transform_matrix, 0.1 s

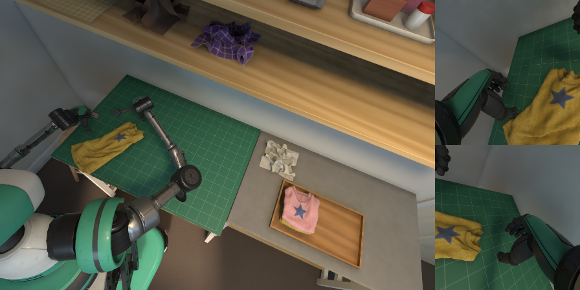R 607 -229 133, 4 1 -100, 95 31 4, 52, tips 15 13 124, 21 81 126, 4 81 125, -13 81 121, -27 83 109. L 561 -2 133, 5 -1 -100, -99 -15 -5, 53, tips 15 -13 124, 21 -81 125, 4 -81 125, -12 -81 122, -27 -83 109. Base. Camera -46 -428 1007, 47 -15 -87, -10 -99 12
right matrix: -0.314 0.949 0.039 0.607 0.949 0.314 0.005 -0.229 -0.007 0.039 -0.999 0.133; gripper: 0.052; thumb: 0.015 0.013 0.124; index: 0.021 0.081 0.126; middle: 0.004 0.081 0.125; ring: -0.013 0.081 0.121; little: -0.027 0.083 0.109
left matrix: 0.148 -0.988 0.047 0.561 -0.989 -0.148 -0.006 -0.002 0.013 -0.045 -0.999 0.133; gripper: 0.053; thumb: 0.015 -0.013 0.124; index: 0.021 -0.081 0.125; middle: 0.004 -0.081 0.125; ring: -0.012 -0.081 0.122; little: -0.027 -0.083 0.109
base: 0.000 0.000 0.000

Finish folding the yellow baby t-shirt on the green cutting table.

right matrix: -0.372 0.928 0.030 0.610 0.928 0.372 0.004 -0.215 -0.007 0.029 -1.000 0.123; gripper: 0.051; thumb: 0.015 0.014 0.124; index: 0.021 0.080 0.126; middle: 0.004 0.080 0.125; ring: -0.013 0.082 0.121
left matrix: 0.234 -0.972 0.035 0.549 -0.972 -0.234 0.001 0.006 0.007 -0.035 -0.999 0.121; gripper: 0.052; middle: 0.004 -0.080 0.125; ring: -0.012 -0.080 0.122; little: -0.028 -0.082 0.109
